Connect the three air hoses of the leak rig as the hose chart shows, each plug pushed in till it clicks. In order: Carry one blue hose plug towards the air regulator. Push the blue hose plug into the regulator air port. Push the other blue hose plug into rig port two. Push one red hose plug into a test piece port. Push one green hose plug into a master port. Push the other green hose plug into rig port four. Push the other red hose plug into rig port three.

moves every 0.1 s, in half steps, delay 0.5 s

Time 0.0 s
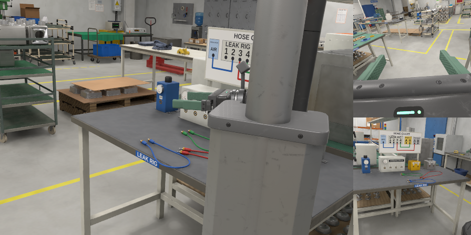C517 R508559473405507532532504595110e551482396

hold
B500502499
B501506498
B503512496
B505519493
B506525490
B507531488
B508536487
B510541485
B511546483
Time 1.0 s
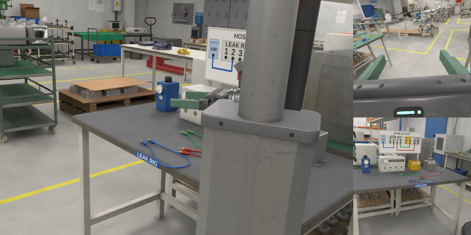C517 R506559475406507532533504594110e549482397

B512551481
B513556479
B515559477
B516562476
B516565476
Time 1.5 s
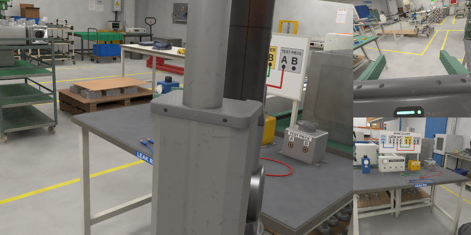C517 R495559488407507537537504593110e535482407

B516568475
B517570474
B518571473
B518572473
B518572472
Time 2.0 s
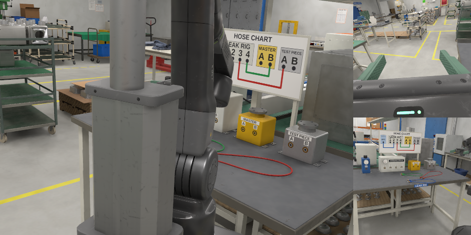C517 R477559511411507545545504589110e511482426

B518572473
B518572473
B517570474
B517568474
B516566475
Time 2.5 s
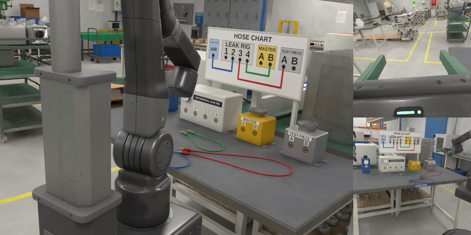C517 R457559540416507553554504584110e483482452

B516563476
B515560478
B513556479
B512552480
B511547482
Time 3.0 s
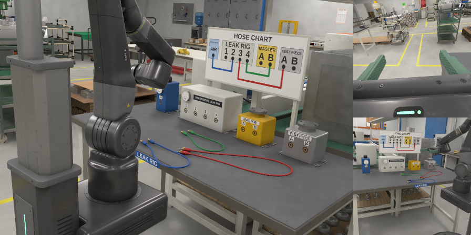C517 R441559571421507561562504579110e458482481

B510542484
B509537486
B508532488
B506526490
B504520493
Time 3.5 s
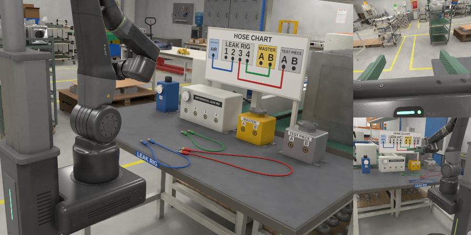C517 R430559597426507567568504573110e440482507

B503514495
B502508497
hold
hold
hold
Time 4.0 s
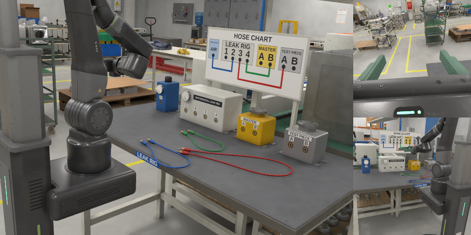C517 R425559613430507571571504570110e430482524

hold
hold
R513510497497504497460
R527520492496508493460
R542534487494514490460
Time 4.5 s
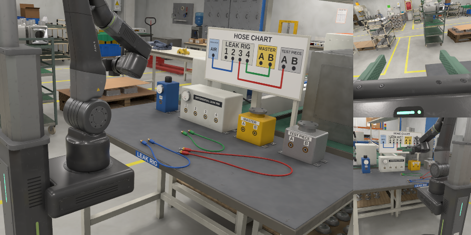C517 R425559615430507571572504570110e428482527

R556546485491518487500
R571556481488520484460
R580564476484520482460
R581568474483518483463
R581568474481514485500
R581570474481510485500
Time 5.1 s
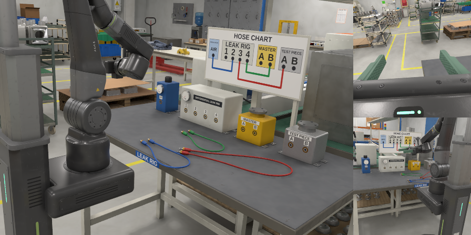C517 R430563614435512575576502565104e428482528

R581570474481508485500
R581572474481504487500
R577572473481500487500
R575574474483498486500
R572574476483496486500
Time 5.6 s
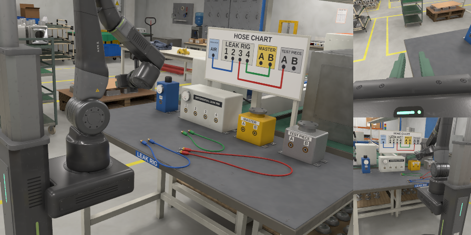C517 R450580607451531581585499552027e435482535

R568576478484492490500
R561576481485490492500
R546572486486490493500
R530564492489490496500
R514548498493492501500
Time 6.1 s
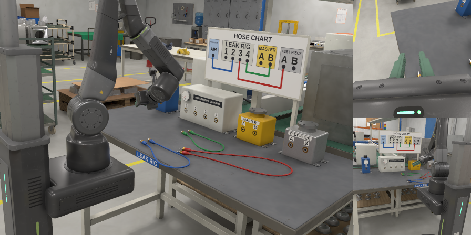C517 R471599600458549576586496550027e457485544

R503532503496494501500
R497516503
hold
R497498500500500500500
hold
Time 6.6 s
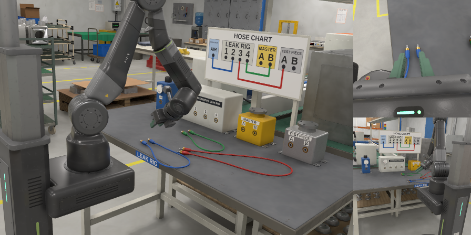C517 R486618596455561565581498558027e480494553

R497500500
R487506506
R475514514
R462528523498502501500
R456540525498504501500
R459544526
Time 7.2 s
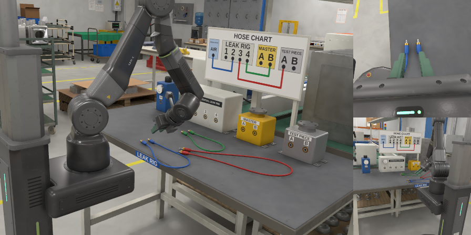C517 R486623596452562563580500561027e484497556

R465542520500502500500
R475538517
R485532513
R491524511
R492518507
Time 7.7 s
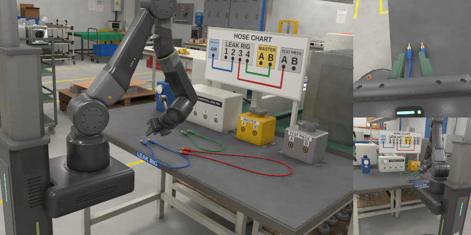C517 R479629601453562563580501560027e487500561

R495510504
hold
hold
hold
hold
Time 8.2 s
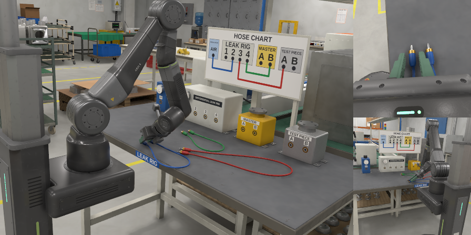C517 R474638605453562563581501559027e493508570

hold
R496498498
hold
R499498498
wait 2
R499498498500500500473
hold
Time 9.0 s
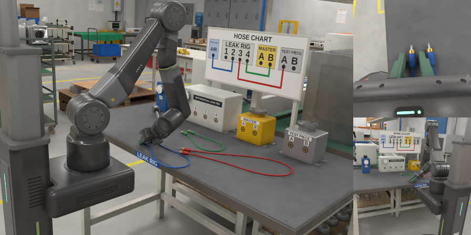C517 R473640606453562563581501559027e494509571

hold
R497500500
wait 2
R497498500502500499500
R498484504503500495500
R499466508505502490500
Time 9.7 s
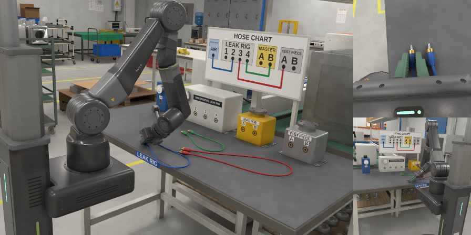C517 R473640606453562563581501559014e494509571

R497450527504504483500
R497444548503506476500
R494444572502510472500
R495448589502514475500
R493456599503518479500
R493464602503522482500
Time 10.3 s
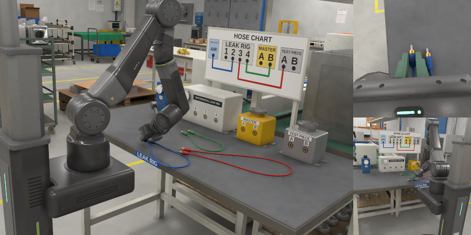C517 R473635607457563565581495558014e490505569

R493472604504526486500
R494476606503528492500
R496480607503532495500
R496484607505534496500
R494490606504536499500
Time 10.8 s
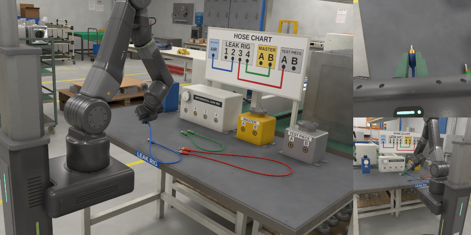C517 R472622629480569570585476548014e464492567

R495494603504538502500
R496496602504538505500
R496498596505536506500
R500500591505536506500
R500500588507536508500
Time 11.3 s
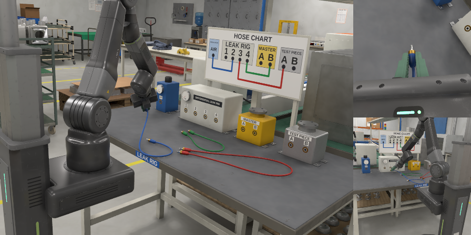C517 R470617658505568573593469522014e452492574

R500502585508536509500
R500504582508536509500
R502508581508536509500
R500510579508536509500
R502512578508534509500
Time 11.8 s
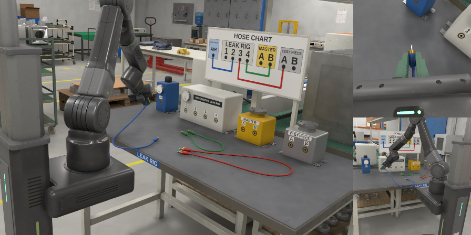C517 R469617684527566570596474488014e447498589

R503514577509534511500
R508518576511534512500
R509522574511532512500
R514524568511528509500
R517524559509522508500
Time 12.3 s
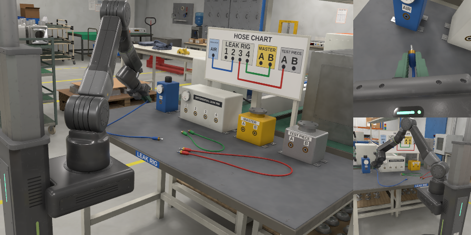C517 R469619707544565562588484455014e443510605

R518522542507514505500
R517516525504508502500
R508506509
hold
R500496497
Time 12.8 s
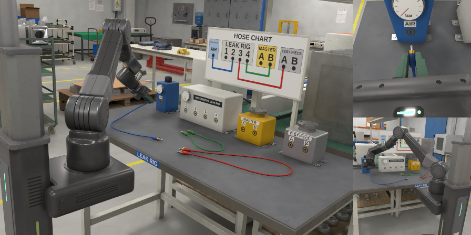C517 R472626727554565553572497431014e442527620

hold
R500498497
hold
hold
hold
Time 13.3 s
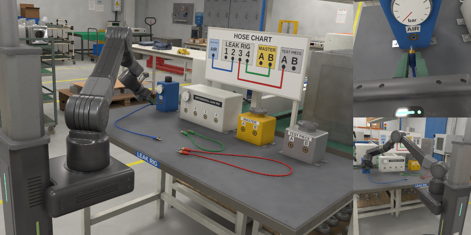C517 R474629732556564552568500427014e443535626

R502496496
hold
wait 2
R503496497
R507494499502502499500
R513492502
